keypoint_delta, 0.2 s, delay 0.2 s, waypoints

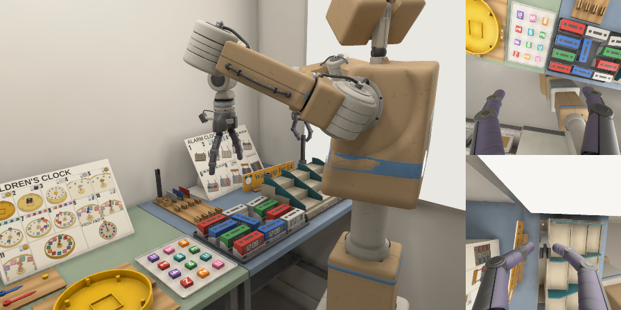R 322 402 1594, 16 97 16, 69 0 -72, 30, tips 0 -23 146, 0 23 146. L -28 297 927, 0 100 0, 52 0 85, 126, tips 0 75 146, 0 -74 147. Base. Camera 636, -1 29 96, 100 3 0

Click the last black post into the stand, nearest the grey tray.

R499455502498500501504500494t500500500i500500500 L500500501500500500500500500 B500500499
